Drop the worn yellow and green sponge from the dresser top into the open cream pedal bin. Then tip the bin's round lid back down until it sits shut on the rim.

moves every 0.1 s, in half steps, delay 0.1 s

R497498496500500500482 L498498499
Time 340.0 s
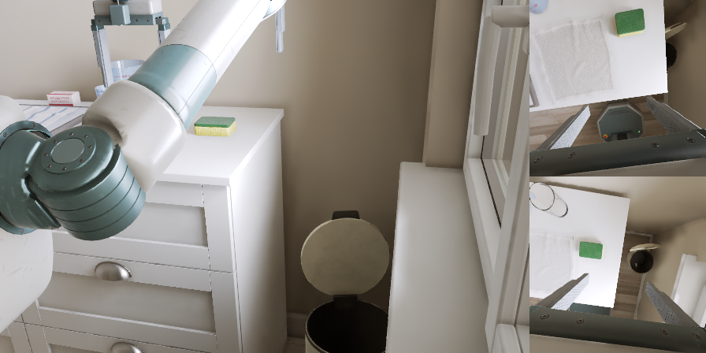C524 R488554556500600500597500475128e492512474 L430565524500600500597500475128e346511515

R494504499500508500500
R488512505501520503500
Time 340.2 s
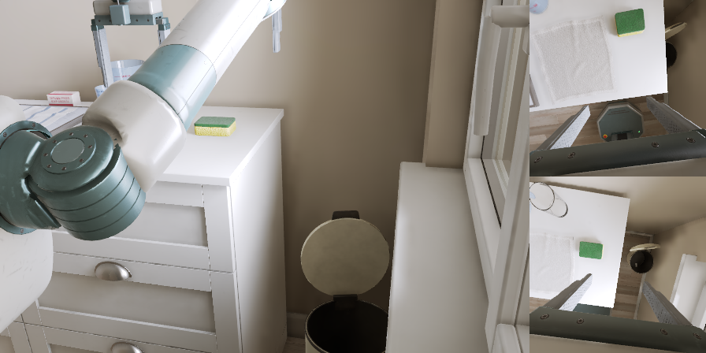C524 R488554556500600500597500474110e492512474 L430565524500600500597500475128e346511515

R477524513500536504500
R468536522501552507500
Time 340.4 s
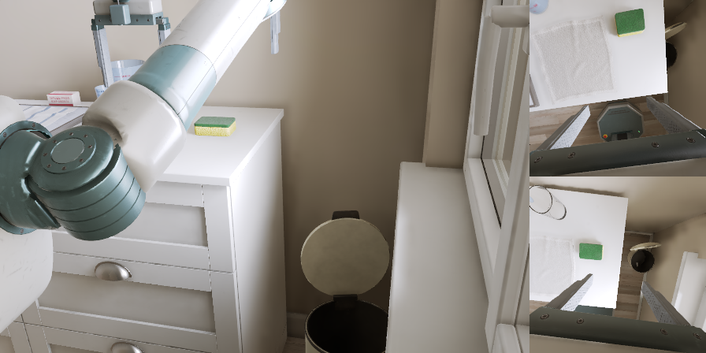C524 R487556557499600500594501466110e492513475 L430565524500600500597500475128e346511515

R461544527500566509500
R457550530499574511500
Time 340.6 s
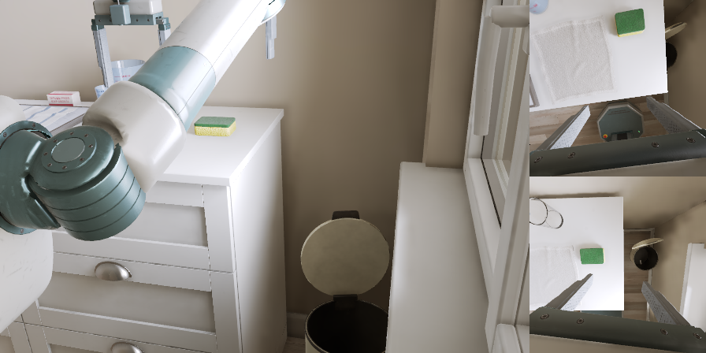C524 R484560559497600500587503451110e491515477 L430565524500600500597500475128e346511515

R457552530499578511500 L497498496
R455552531499578511500
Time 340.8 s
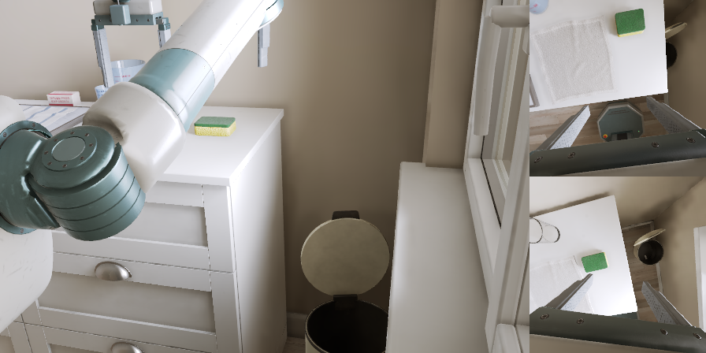C524 R481564562494600501574505433110e490517478 L430565524500600500597500475128e346511515

R455554531496578512500
R455554531495578513500
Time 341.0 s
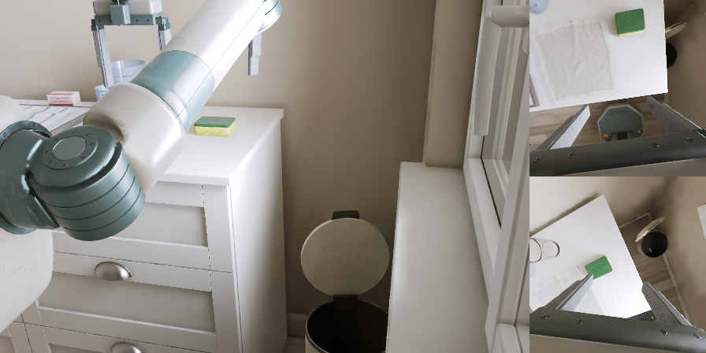C524 R477568565491600502558507419110e489520480 L430565524500600500597500475128e346510515

R455554531494578512500
R455554531494578512500
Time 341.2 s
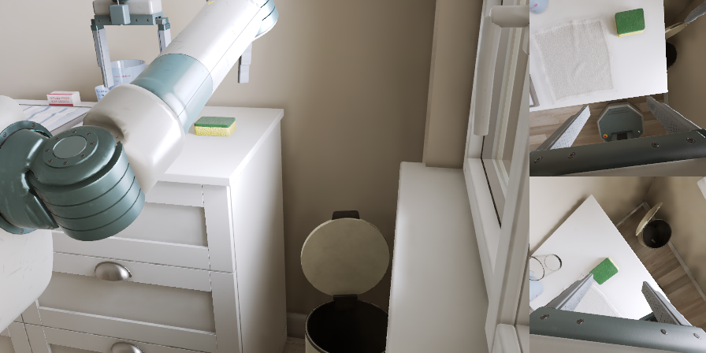C524 R474573567488599502539507408110e488523482 L429565524500600500597500475128e346510515

R455554531492578512500
R456554529491576513500
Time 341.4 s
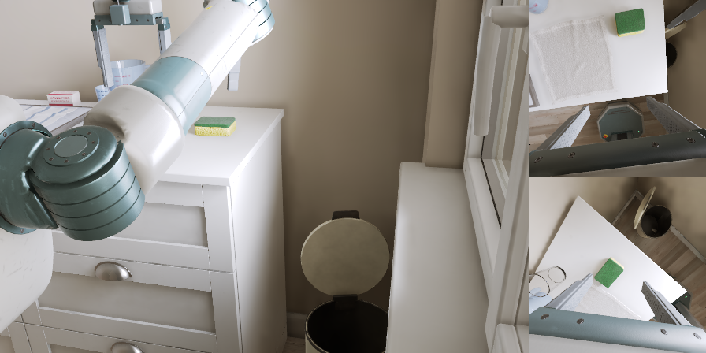C524 R471577570485599503518505402110e486525484 L429565524500600500597500475128e346510515

R458548525492568512500
R465542520493556510500
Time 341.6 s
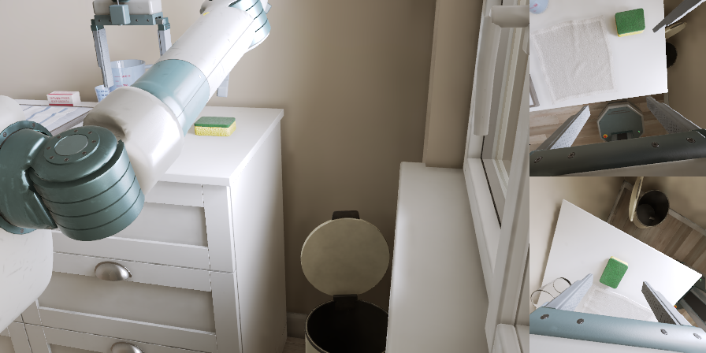C524 R467582573482598503498503400110e484528486 L429565524500600500597500475128e346510515

R476528512495540506500
hold
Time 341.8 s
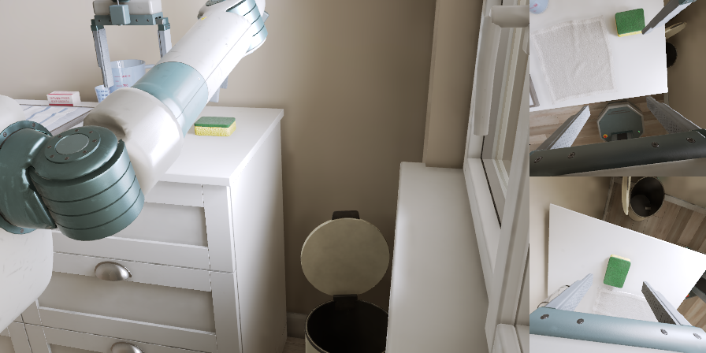C524 R465585574481598504484501401110e483530487 L429565524500600500597500475128e346510515

hold
hold
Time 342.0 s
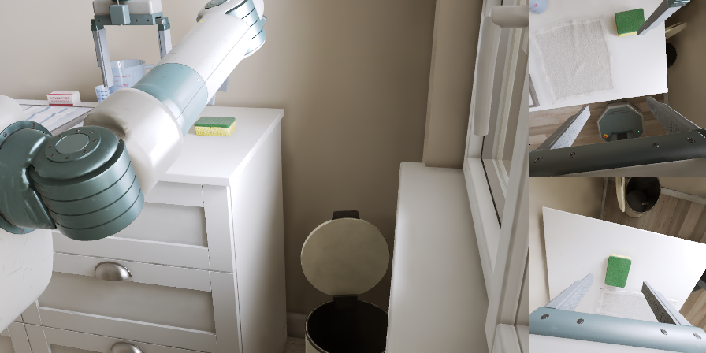C524 R464586574480598504480500402110e483531487 L429565524500600500597500475128e346510515

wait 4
R497496494
hold
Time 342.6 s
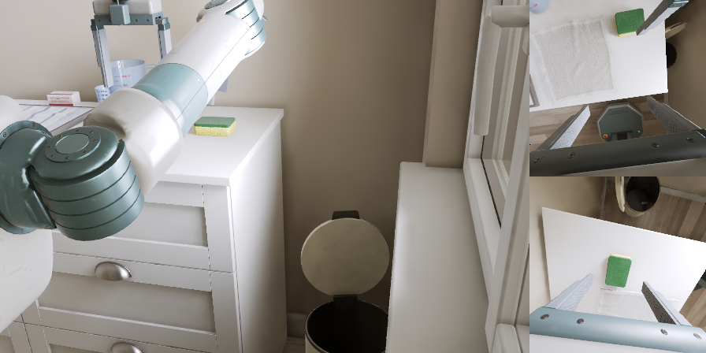C524 R464586575480598504480500402110e483531487 L429565524500600500597500475128e346510515

R497496494
hold
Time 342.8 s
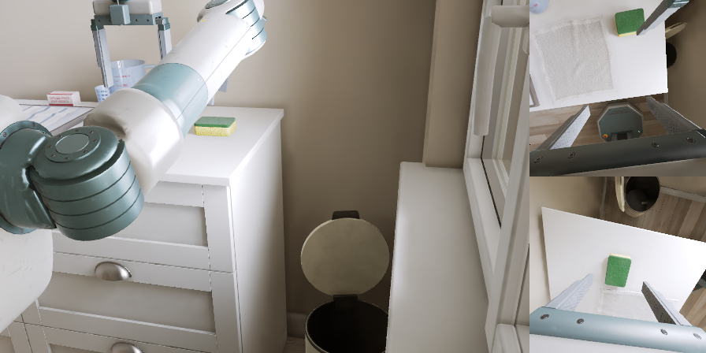C524 R464585574480598504480500402110e483530487 L429565524500600500597500475128e346510515

R498498495
hold
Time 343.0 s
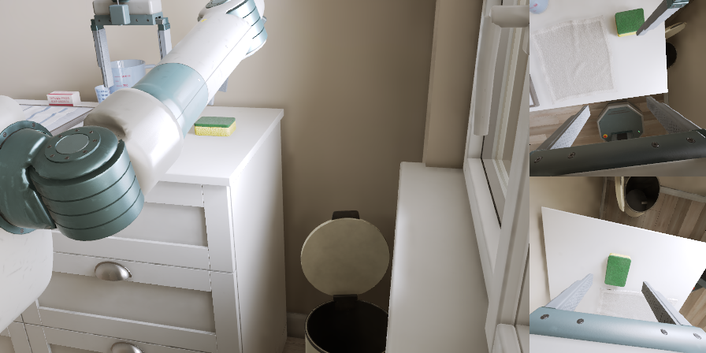C524 R464585574480598504480500402110e483530487 L429565524500600500597500475128e346510515

hold
R497516496500502500488e496506503
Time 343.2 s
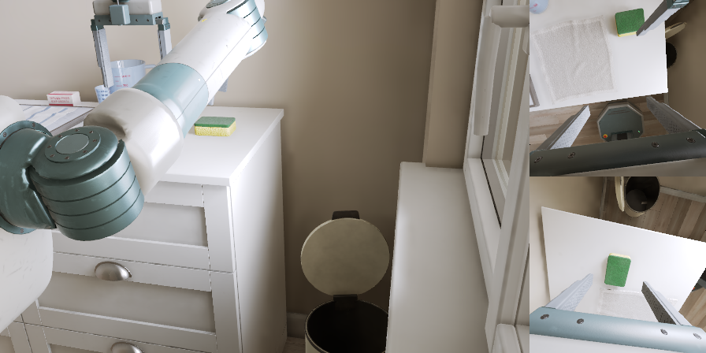C524 R464585574480598504480500402110e484530486 L429565524500600500597500475128e346510515

R494534499501502498500
R493556501501504498500
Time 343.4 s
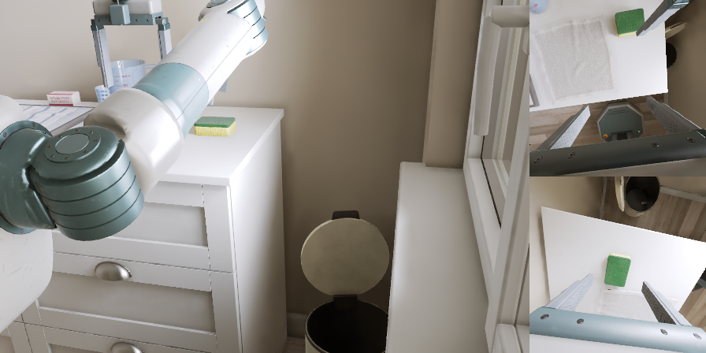C524 R464587574480598504480500402098e484530486 L429565524500600500597500475128e346510515

R490568502501504498500
R490574502
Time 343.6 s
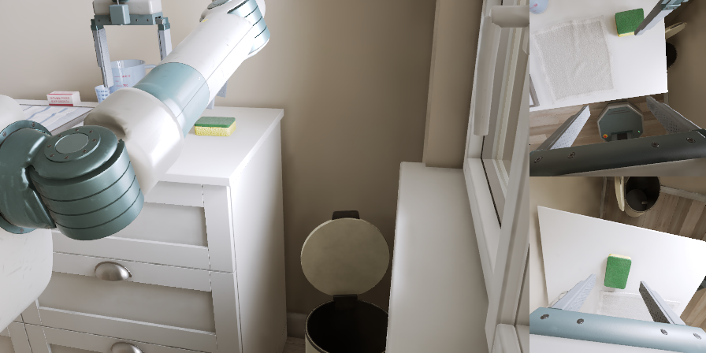C524 R463591574481598505479501402098e485532486 L429565524500600500597500475128e346510515

R489574499501502498500
R489566499
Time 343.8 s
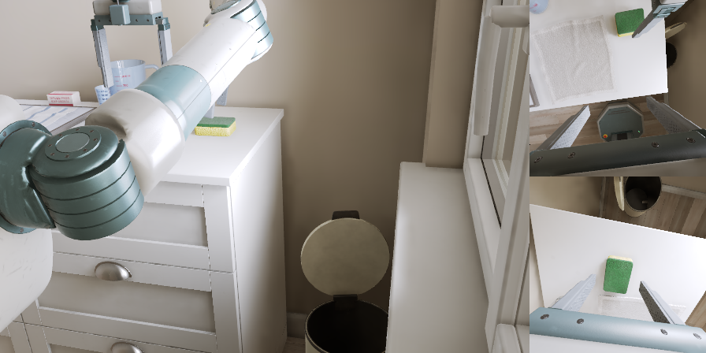C524 R463597575481598505478501402098e487535487 L429565524500600500597500475128e346510515

R492552498
R495532497
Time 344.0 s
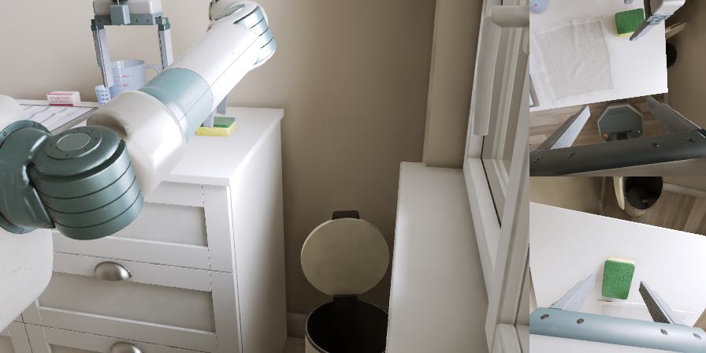C524 R462603575482598505478501402098e487537487 L429565524500600500597500475128e346510515

R496516498
hold
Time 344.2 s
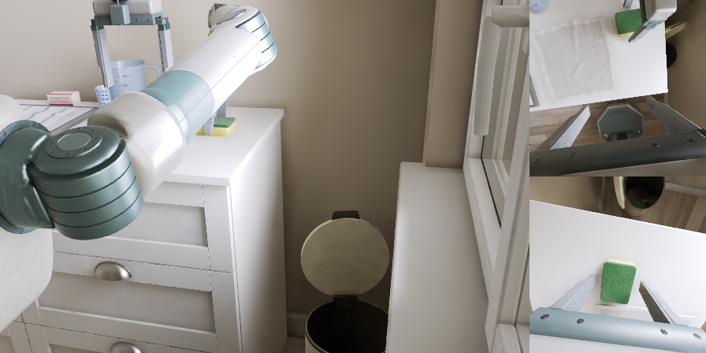C524 R462606575482598505478501402098e488538487 L429565524500600500597500475128e346510515

hold
hold
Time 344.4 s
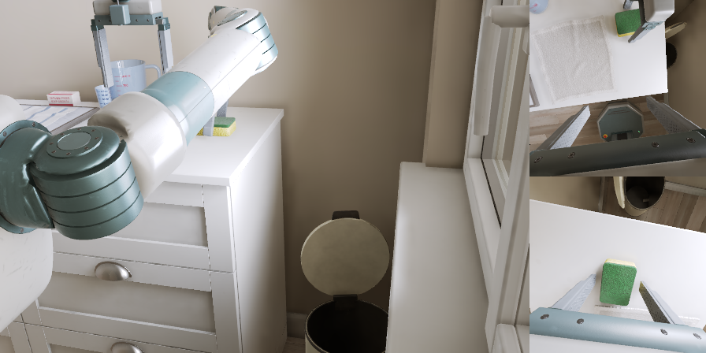C524 R462606575482598505478501402098e488538487 L429565524500600500597500475128e346510515

hold
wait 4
R499498497500500500460
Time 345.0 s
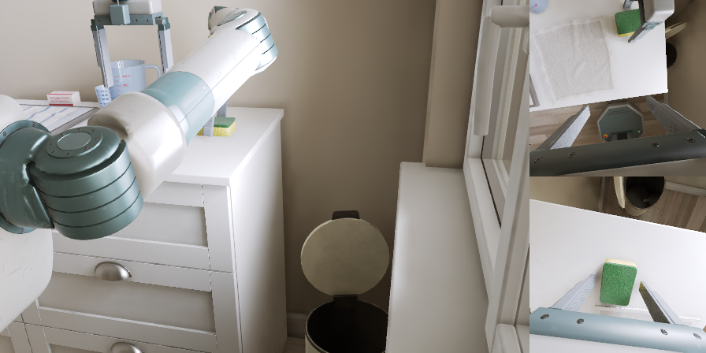C524 R462606575482598505478501402098e488538487 L429565524500600500597500475128e346510515

R499498497500500500460
R499498497500500500467
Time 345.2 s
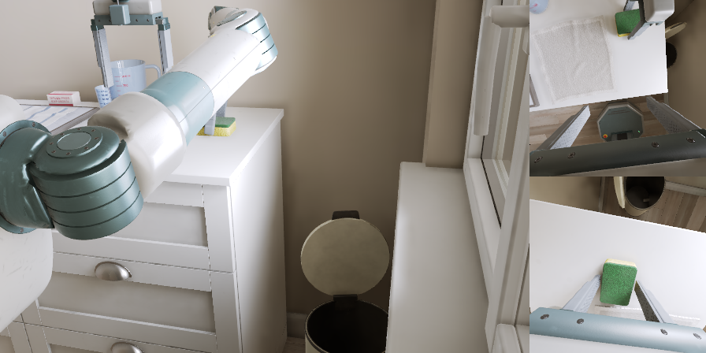C524 R462606575482598505478501402059e487538487 L429565524500600500597500475128e346510515

hold
hold
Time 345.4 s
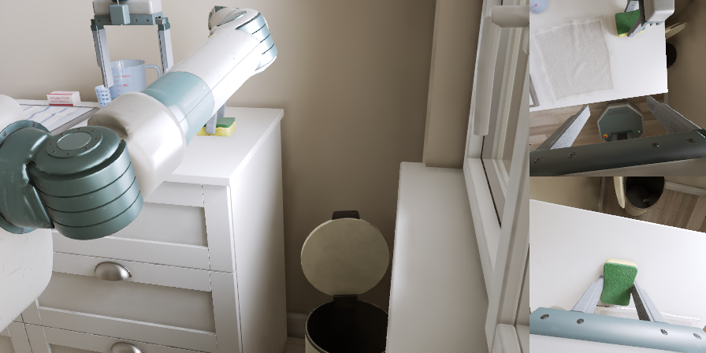C524 R462606575482598505478501402046e487538487 L429565524500600500597500475128e346510515

hold
R499490497
R499474497
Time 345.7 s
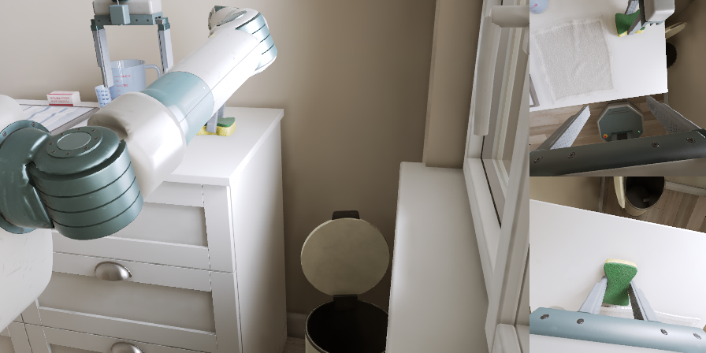C524 R462606575482598505478501402046e487538487 L429565524500600500597500475128e346510515

R505452494
R513430489
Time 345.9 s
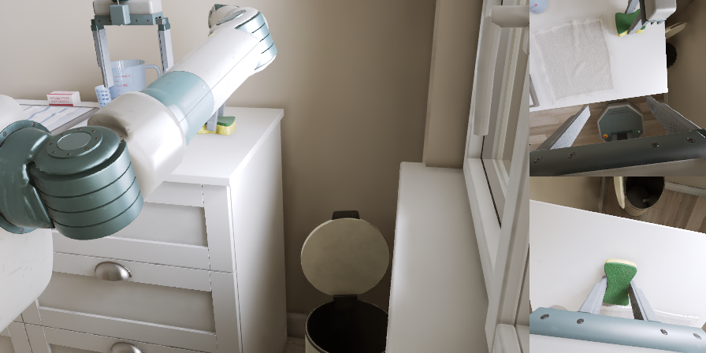C524 R462603575482598505478501402046e487537487 L429565524500600500597500475128e346510515

R522424484
R530432482
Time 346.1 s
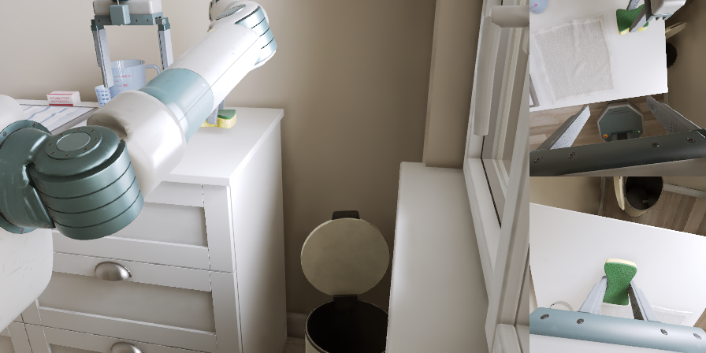C524 R463597574482598505478501402046e488534486 L429565524500600500597500475128e346510515

R526450484
R517472489498500499500
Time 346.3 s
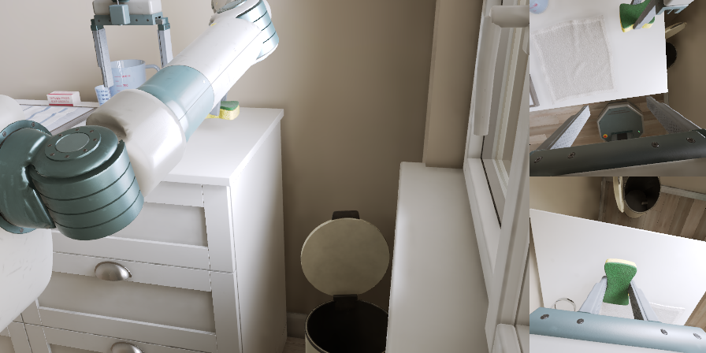C524 R466593573482598505478501403046e489532485 L429565524500600500597500475128e346510515

R506486492
hold
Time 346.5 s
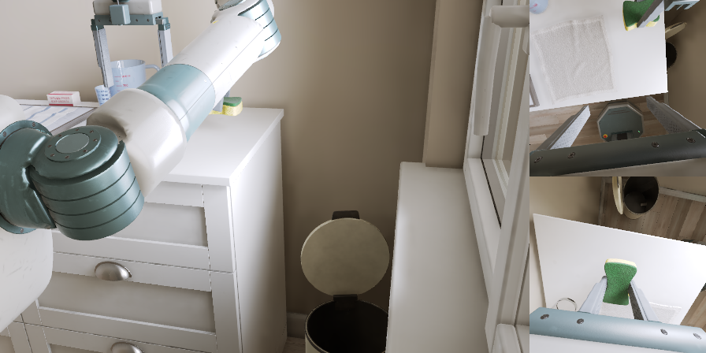C524 R467591573482598505478501402046e489531484 L430565524500600500597500475128e346510515

hold
hold
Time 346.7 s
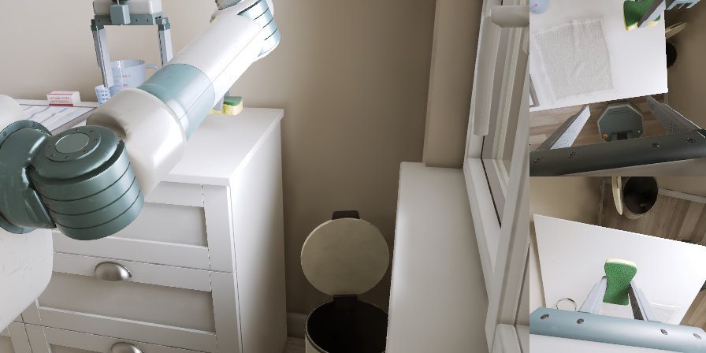C524 R467591572482598504478500402046e489531484 L429565524500600500597500475128e346510515

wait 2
R518498487501498498500
R542500476500496496500
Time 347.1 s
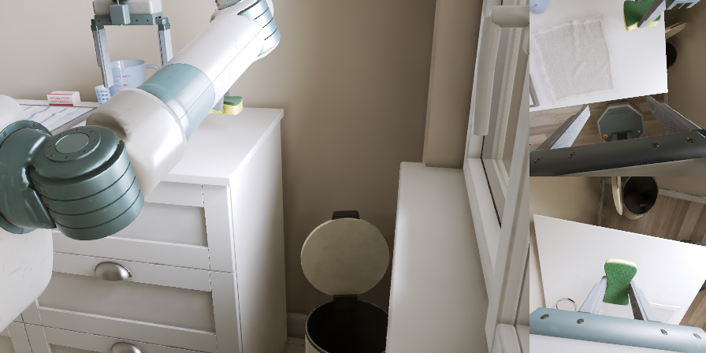C524 R467591572482598504478500402046e489531484 L429565524500600500597500475128e346510515

R578500459497492492500
R602504447497488489500
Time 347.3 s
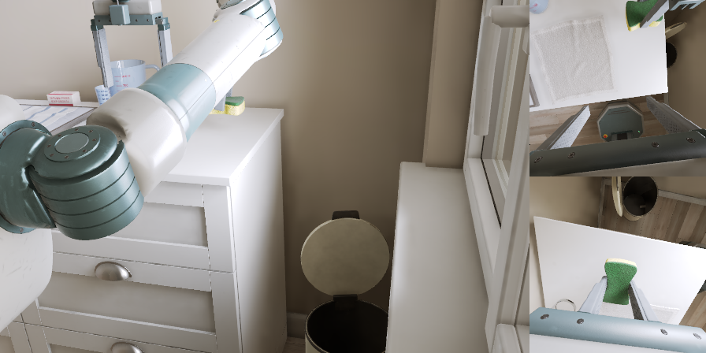C524 R471591571484599504479501402046e493530482 L429565524500600500597500475128e346510515

R620510438496484487500e565496457
R627518433497482485500e570496453
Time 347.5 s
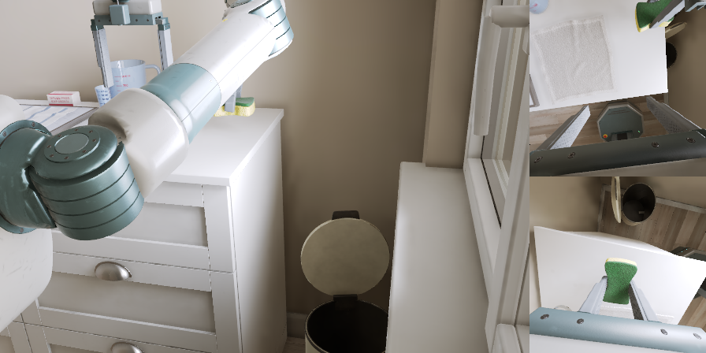C524 R479592566487599503483500402046e499530478 L429565524500600500597500475128e346510515

R630526432497480485500e570502453
R629534434497480485500e568510452
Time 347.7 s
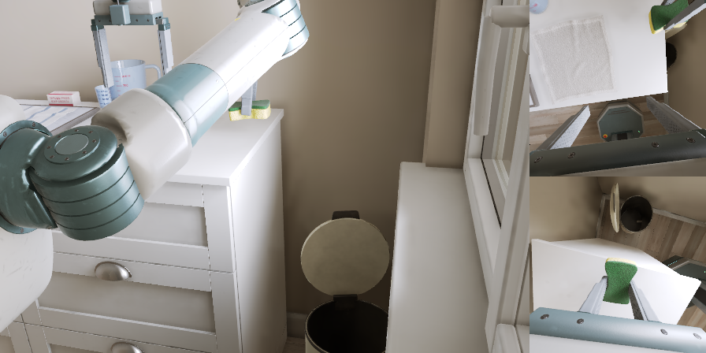C524 R490593561490600501488500401046e506529474 L430565524500600500597500475128e346511515

R625548437497478485500
R622558439498478483500
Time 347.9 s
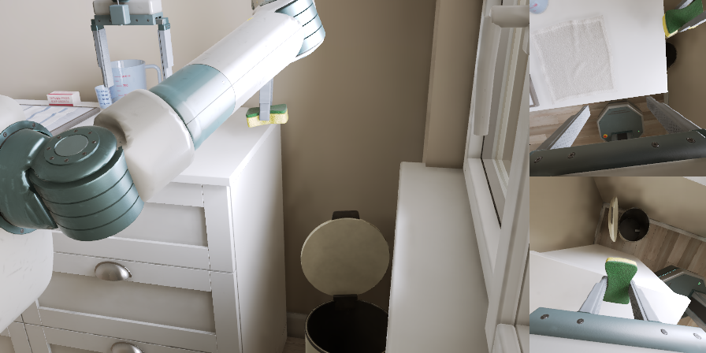C524 R500596556494600500493500400046e511530470 L430565524500600500597500475128e346510515

R615572443498478483500
R608582448498478483500
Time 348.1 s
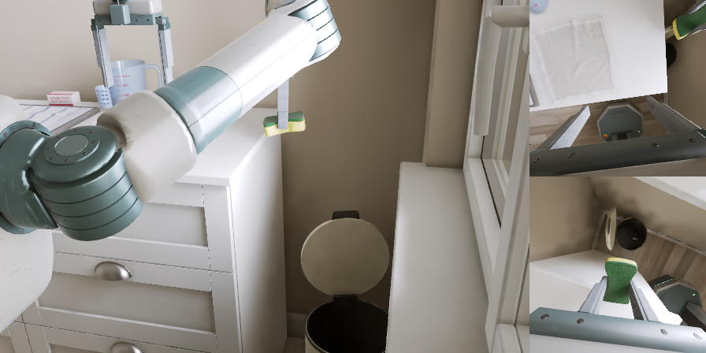C524 R510601552499600500500500400046e517532465 L430565524500600500597500475128e346510515

R598596454498476483500
R588606460500476482500
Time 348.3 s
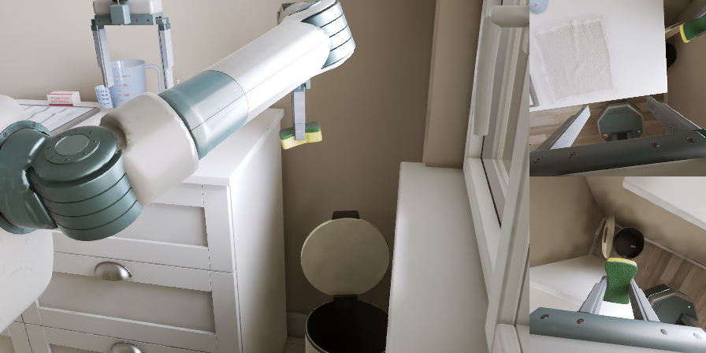C524 R519608548503600499506499400046e521535462 L430565524500600500597500475128e346510515

R575616464500476482500e532550483
R566624469502478483500e527554487
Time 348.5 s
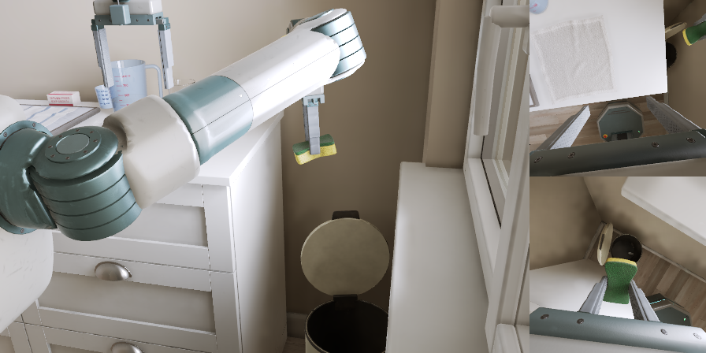C524 R527617545508600499513498401046e525539460 L430565524500600500597500475128e346510515

R555628472501478485500e521558490
R549632476501478485500e516564495
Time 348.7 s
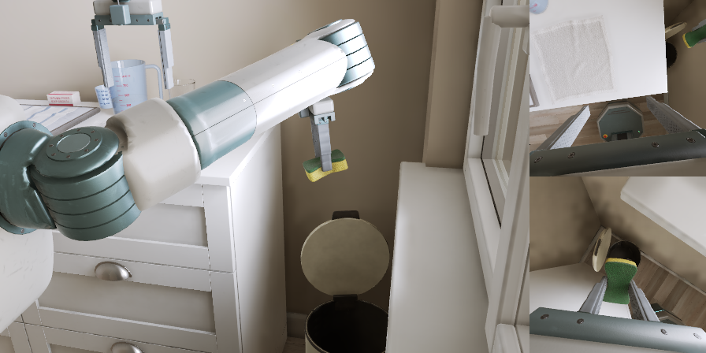C524 R532628543513599500519498402046e527543458 L430565524500600500597500475128e346511515

R542634476503478486500e514568498
R538636479503480486500e508568502
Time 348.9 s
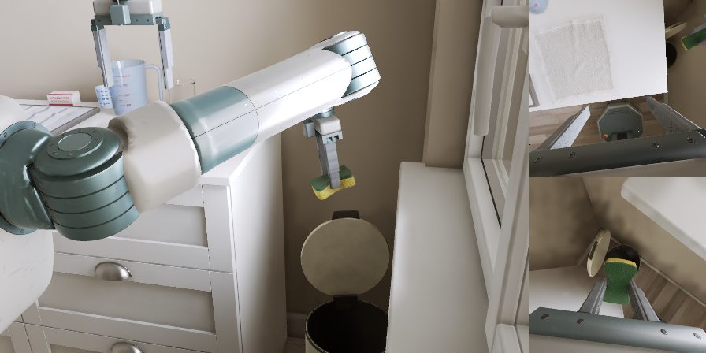C524 R536638541517599501524497403046e528548458 L430565524500600500597500475128e346511515

R531636480503480486500e503572506
R528638481503480486500e503580504
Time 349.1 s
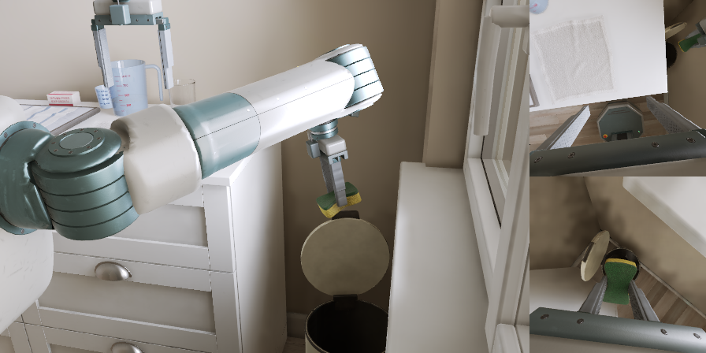C524 R539650539520598503530497405046e529553458 L430565524500600500597500475128e346510515

R524640481505480487500e502590501
R522640480504482488500e497592501
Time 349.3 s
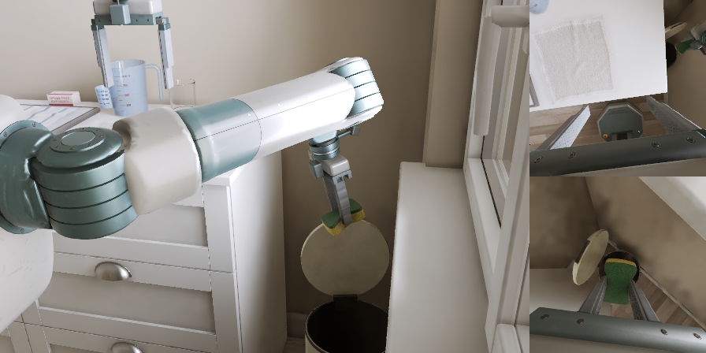C524 R541661538524597505535496406046e529560458 L430565524500600500597500475128e346511515

R518640482504482488500e489594508
R515638483504482488500
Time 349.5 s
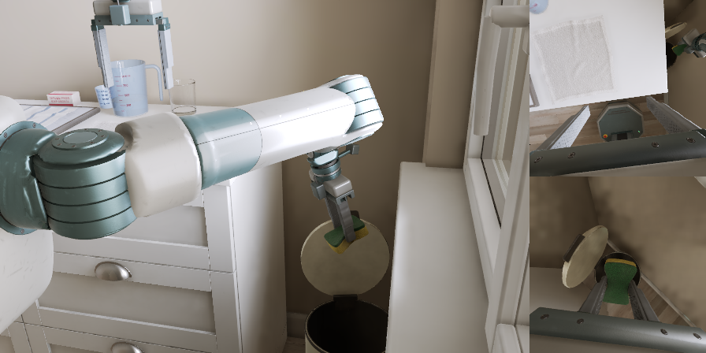C524 R544673536527596507539496408046e529567458 L430565524500600500597500475128e346510515

R513640484503482486500
R512638486503482486500
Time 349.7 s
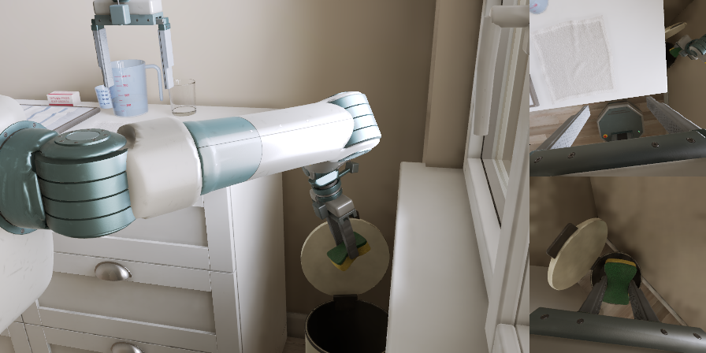C524 R545684535529595509544495410046e527574458 L430565524500600500597500475128e346511515

R507636486505482487500e469608508
R507628486504484488500e465606502
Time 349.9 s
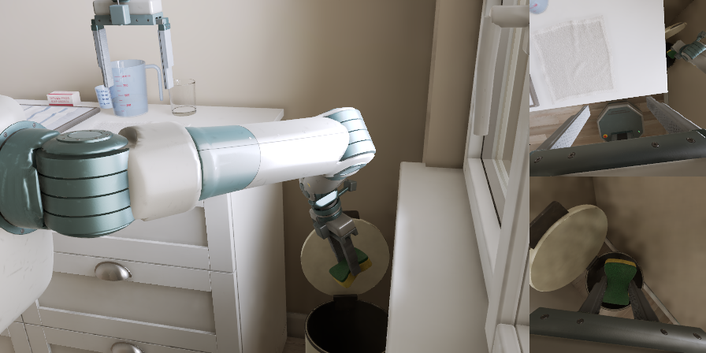C524 R546695534533594511548493413046e525581460 L430565524500600500597500475128e346511515

R504608488503488490500
R503580490502490492500
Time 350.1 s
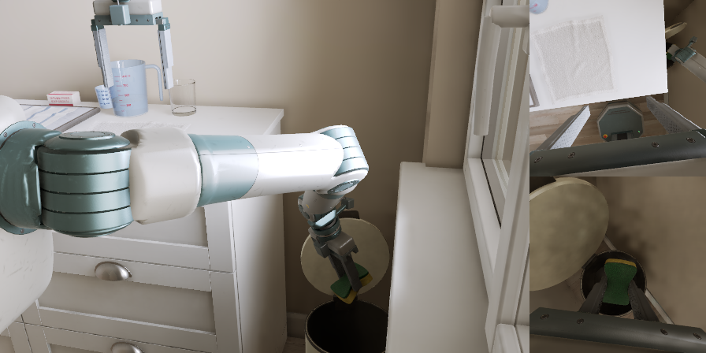C524 R547706533535593513552493415046e522589459 L430565524500600500597500475128e346510515

R501548494
hold
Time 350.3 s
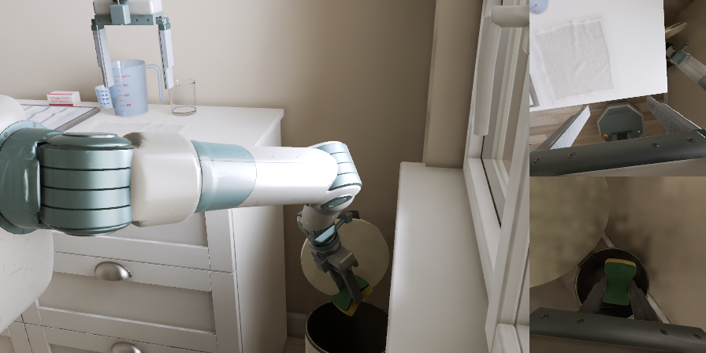C524 R547713533536592514554492416046e520593460 L430565524500600500597500475128e346510515

hold
hold
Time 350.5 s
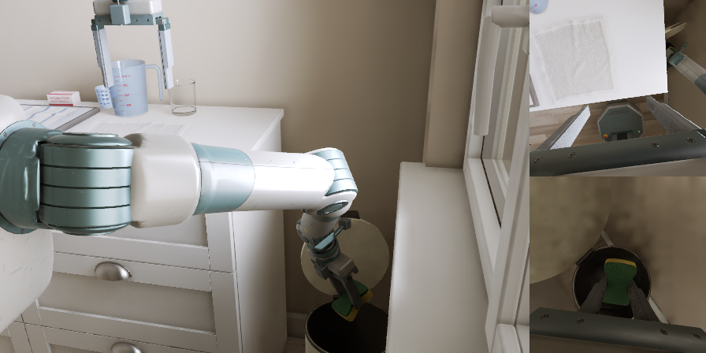C524 R547715532537592515554492416046e520594460 L430565524500600500597500475128e346510515

hold
hold
hold
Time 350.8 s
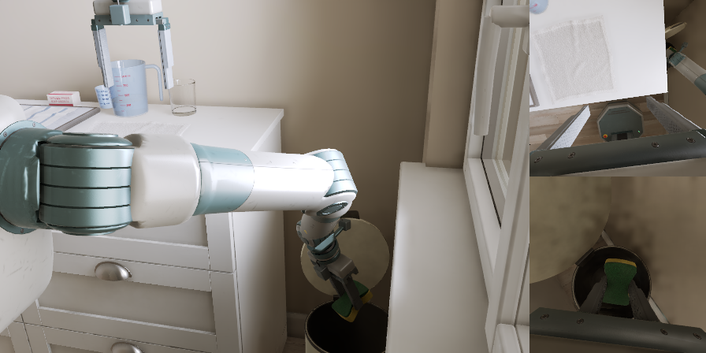C524 R547715532537592515554492416046e520594460 L430565524500600500597500475128e346510515

hold
R498494499
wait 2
R498496499
hold
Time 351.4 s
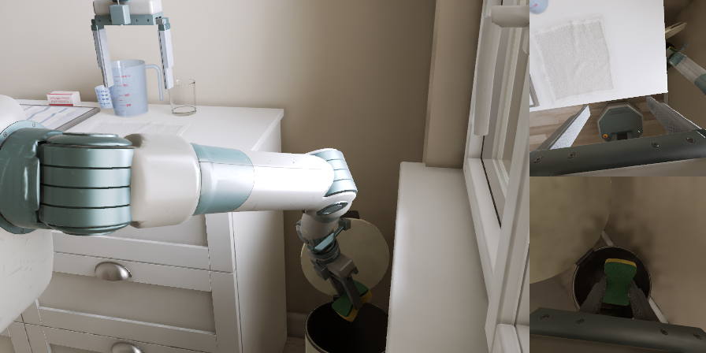C524 R547714533537592515554492416046e520594460 L430565524500600500597500475128e346510515

hold
R498496499500500500534
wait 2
